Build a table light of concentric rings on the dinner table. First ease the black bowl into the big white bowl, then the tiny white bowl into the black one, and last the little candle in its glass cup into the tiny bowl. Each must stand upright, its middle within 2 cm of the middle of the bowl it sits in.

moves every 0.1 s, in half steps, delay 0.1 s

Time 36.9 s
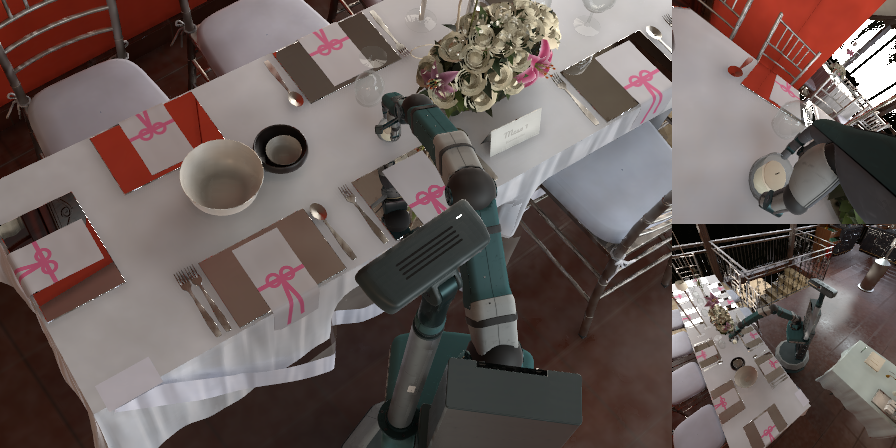C560 R558989605500600500477500597035t515512625i516580626m507543568e587899500

hold
R498492499m500500497
R495480496
R482466492500496500500
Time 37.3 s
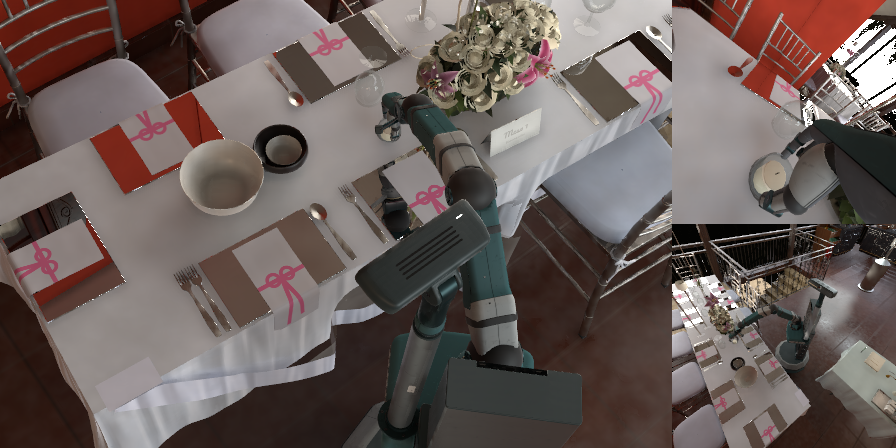C560 R557988605500600500477500597035t515512625i516580626m507543565e587898500

R463454484500492500500m500501499
R442448472500490500500
R423452464500486500500
R415458459500484500500
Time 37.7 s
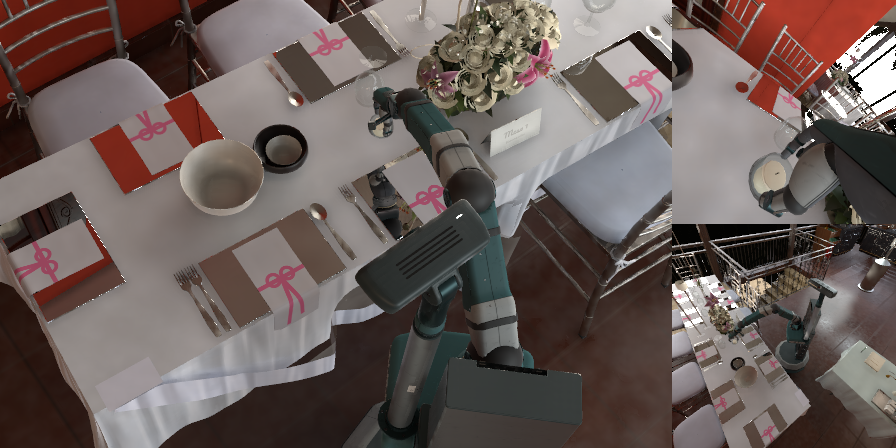C560 R548978601500600500471500596035t515512625i516580626m507544563e583894495

R409464457500484500500
R407468457499484502500
R405472456499484502500
R403474455500484500500
